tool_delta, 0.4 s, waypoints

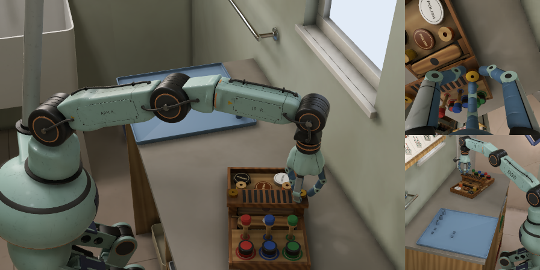R 259 1083 1151, 0 100 -1, 57 0 -82, 30, tips 0 -23 147, 19 11 147, -20 11 147. Base. Camera 1189, 0 61 79, 100 0 0

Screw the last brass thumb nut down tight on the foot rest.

R500500500500500400501t500500500i499499500m500500500 B500500500
